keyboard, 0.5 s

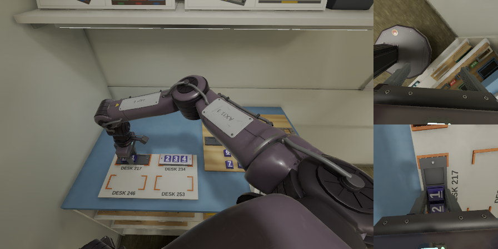R -250 608 372, 0 100 0, -2 0 -100, 40. L -206 611 4, -12 99 0, -62 -7 78, 110. Base. Head -34 46. Camera 641, 0 72 69, 100 0 0

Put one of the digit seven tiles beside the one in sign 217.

R> d20 r25 s2 z4
